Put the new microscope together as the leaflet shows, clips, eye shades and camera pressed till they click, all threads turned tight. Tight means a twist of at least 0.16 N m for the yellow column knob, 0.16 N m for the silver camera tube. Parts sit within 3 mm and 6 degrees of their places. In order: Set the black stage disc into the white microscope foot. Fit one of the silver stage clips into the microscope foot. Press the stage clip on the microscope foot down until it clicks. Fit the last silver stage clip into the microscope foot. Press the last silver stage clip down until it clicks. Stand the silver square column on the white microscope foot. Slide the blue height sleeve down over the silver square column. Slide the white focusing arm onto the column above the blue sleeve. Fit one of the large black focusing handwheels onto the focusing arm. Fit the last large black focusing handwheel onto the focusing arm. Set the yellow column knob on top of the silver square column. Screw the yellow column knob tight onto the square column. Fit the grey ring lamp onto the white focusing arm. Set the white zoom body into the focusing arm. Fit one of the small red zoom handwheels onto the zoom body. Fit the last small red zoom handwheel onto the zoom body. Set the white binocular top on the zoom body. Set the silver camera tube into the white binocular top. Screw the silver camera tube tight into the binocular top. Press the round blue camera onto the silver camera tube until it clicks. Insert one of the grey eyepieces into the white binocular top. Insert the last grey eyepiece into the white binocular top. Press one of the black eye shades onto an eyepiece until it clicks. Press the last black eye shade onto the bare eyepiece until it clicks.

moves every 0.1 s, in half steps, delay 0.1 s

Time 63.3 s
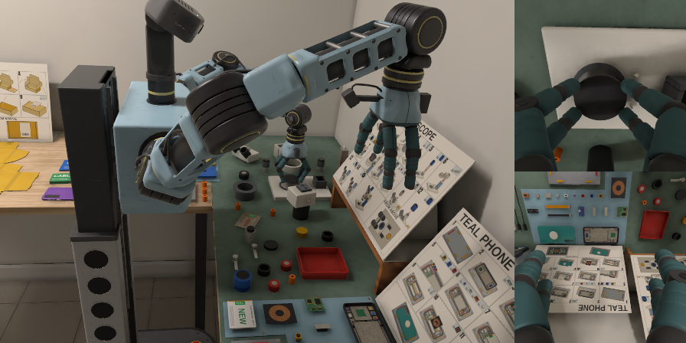C527 R561575415500600500486500599112t519434631i519566631m481566631r481434631e494550391 L543668574500600500599500513042t519529630i519471631m481471631r481530631e479588609

L496512499
L497512500
L499512499
L499512499
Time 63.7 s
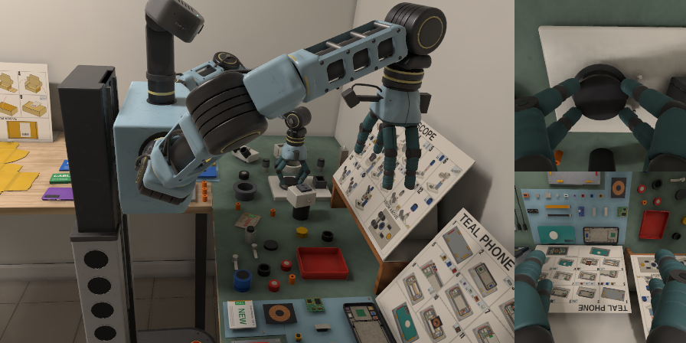C527 R561575415500600500486500599112t519434631i519566631m481566631r481434631e494550391 L543670574499600500599501512042t519529630i519471631m481471631r481530631e480589609

L499512499
L497510500
hold
hold
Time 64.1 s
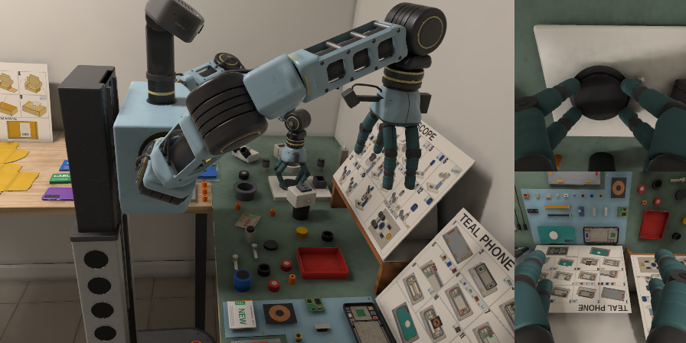C527 R561575415500600500486500599112t519434631i519566631m481566631r481434631e494550391 L543672574499600500599501512042t519529630i519471631m481471631r481530631e481589609

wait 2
Lt500496500i500507499m500507499r500493499
Lt500501500i500501500m500501500r500501500
Lt500502500i500498500m500498500r500502500
Lt500504500i500496500m500496500r500504500
Lt500504500i500495500m500495500r500504500
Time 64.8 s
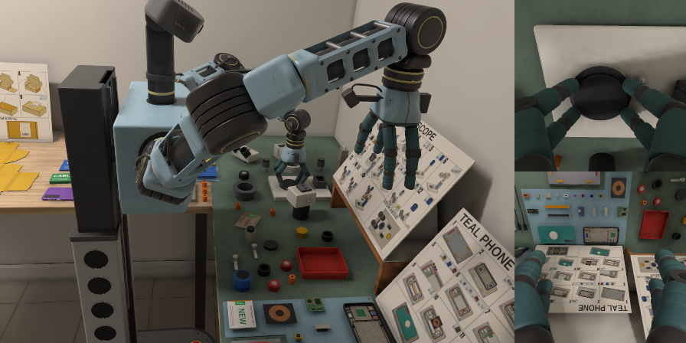C527 R561575414500600500486500599112t519434631i519566631m481566631r481434631e494550391 L543672574500600500599500512046t519531631i519469631m481469631r481532631e480589609

hold
Li500497500
Lt500502500
hold
Li500499500
hold
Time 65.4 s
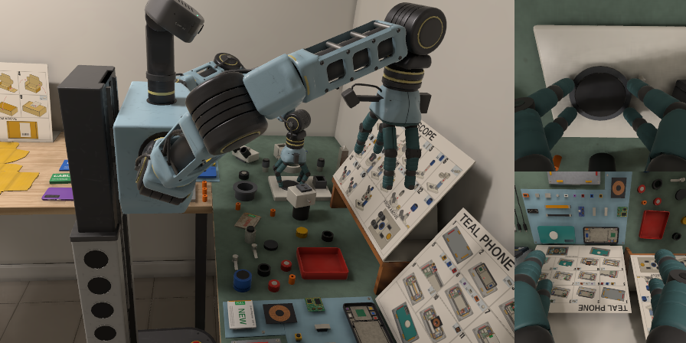C527 R561575415500600500486500599112t519434631i519566631m481566631r481434631e494550391 L543672574500600500599501512055t519536631i519465631m481465631r481535631e480589609

hold
L499474499
L497452497
L486434489499510499500
L469434474499524499500
L448446453499546499500
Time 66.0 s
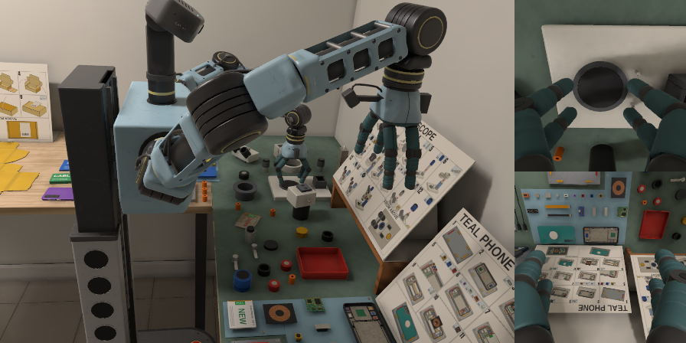C527 R561575415500600500486500599112t519434631i519566631m481566631r481434631e494550391 L543667573500600500599500511055t519536631i519465631m481465631r481535631e479588609

L431458436496566499500
L423470427496582499500e477492508
L426476424496588499500e486494506
L433482426496592499500e496492501
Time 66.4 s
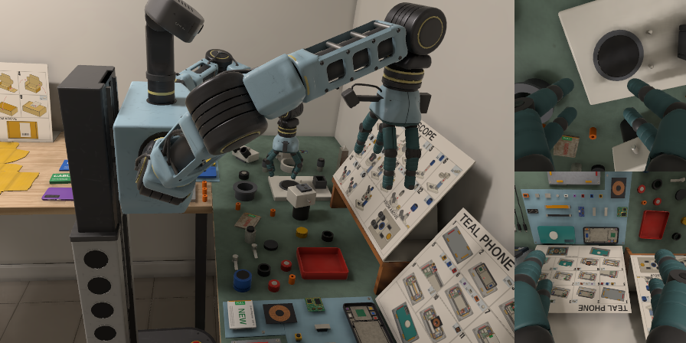C527 R561575414500600500486500599112t519434631i519566631m481566631r481434631e494550391 L534659565501600498598499480055t519536631i519465631m481465631r481535631e474587611

L441486426494592497500e506494497
L448490425494592497500e516492493
L455492423493592496500e523490489
L462494425494592494500e531490483
